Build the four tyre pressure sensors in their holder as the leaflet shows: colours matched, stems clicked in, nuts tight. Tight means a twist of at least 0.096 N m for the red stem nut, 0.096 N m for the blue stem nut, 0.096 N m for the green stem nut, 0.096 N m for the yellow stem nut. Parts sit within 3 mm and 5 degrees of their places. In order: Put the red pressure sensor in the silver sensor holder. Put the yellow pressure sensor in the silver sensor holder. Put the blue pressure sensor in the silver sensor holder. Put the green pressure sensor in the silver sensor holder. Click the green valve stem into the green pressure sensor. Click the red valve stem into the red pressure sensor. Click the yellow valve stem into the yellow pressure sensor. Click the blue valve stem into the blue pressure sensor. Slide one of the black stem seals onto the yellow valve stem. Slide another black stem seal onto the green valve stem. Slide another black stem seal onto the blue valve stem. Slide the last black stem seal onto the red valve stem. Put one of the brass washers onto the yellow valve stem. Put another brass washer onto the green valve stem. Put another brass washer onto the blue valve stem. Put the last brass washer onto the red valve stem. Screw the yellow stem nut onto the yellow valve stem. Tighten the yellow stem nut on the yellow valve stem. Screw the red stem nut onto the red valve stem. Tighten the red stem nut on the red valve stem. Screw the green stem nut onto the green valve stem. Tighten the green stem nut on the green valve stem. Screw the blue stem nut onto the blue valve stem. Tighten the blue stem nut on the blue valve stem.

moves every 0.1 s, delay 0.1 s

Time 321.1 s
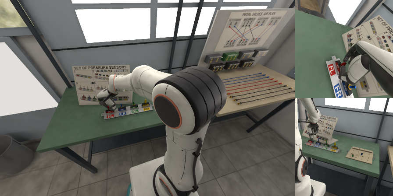C544 R434638374501600500411501546006t524547654i525587657m509562605r486557594l470556584e520529289

R500499500500476501500
R500499500500476501500
R500499500499470501500
R499499500498462500500
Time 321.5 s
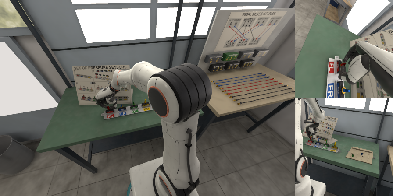C544 R434638374500600501400500507006t524547654i525587657m509562605r486557594l470556584e516531297

R499500500499458500500
R499500499499454500500
R500500498498454500500
R500500499498461499500
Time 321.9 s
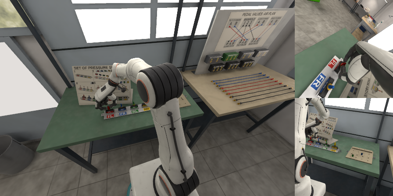C544 R433638374499600502418500443006t524547654i525587657m509562605r486557594l470556584e508539312

R500500499498472499500
R501499499498486499500
R501499499498496499500
hold
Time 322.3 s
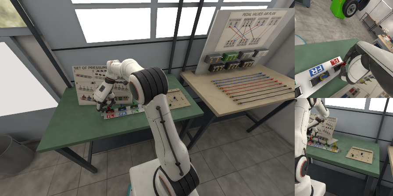C544 R433638374499600500435500424006t524547654i525587657m509562605r486557594l470556584e503544319

hold
hold
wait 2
R501499499500494500500
R501499499500489500500t500502500i500497500
